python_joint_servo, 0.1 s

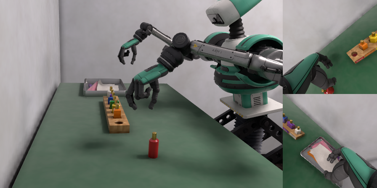R joints 64 75 -28 107 79 -79 13, 543 -359 170, -1 0 -100, 98 20 -1, 32, tips 15 23 124, 23 70 125, 7 70 125, -10 40 66, -21 39 60. L joints 98 86 -74 118 70 -69 40, 527 359 130, 2 2 -100, -100 -9 -2, 37, tips 15 -21 125, 24 -73 125, 7 -73 125, -10 -41 66, -22 -39 59. Torso joints 158. Base. Camera 618 1174 370, -10 -97 -24, -99 9 5
right.servo_j([1.118, 1.307, -0.491, 1.864, 1.373, -1.379, 0.232])
right.gripper.move(0.032)
right.move_thumb(0.015, 0.023, 0.124)
right.move_index(0.023, 0.070, 0.125)
right.move_middle(0.007, 0.070, 0.125)
right.move_ring(-0.010, 0.040, 0.066)
right.move_little(-0.021, 0.039, 0.060)
left.servo_j([1.712, 1.499, -1.297, 2.061, 1.219, -1.206, 0.695])
left.gripper.move(0.037)
left.move_thumb(0.015, -0.021, 0.125)
left.move_index(0.024, -0.073, 0.125)
left.move_middle(0.007, -0.073, 0.125)
left.move_ring(-0.010, -0.041, 0.066)
left.move_little(-0.022, -0.039, 0.059)
torso.move(0.158)
base.move(0.000, 0.000, 0.000)

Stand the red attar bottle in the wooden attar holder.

right.servo_j([1.119, 1.307, -0.491, 1.863, 1.372, -1.380, 0.232])
right.move_index(0.023, 0.071, 0.125)
right.move_middle(0.006, 0.070, 0.125)
right.move_little(-0.021, 0.039, 0.059)
left.servo_j([1.697, 1.576, -1.286, 2.042, 1.256, -1.186, 0.636])
left.move_index(0.023, -0.073, 0.125)
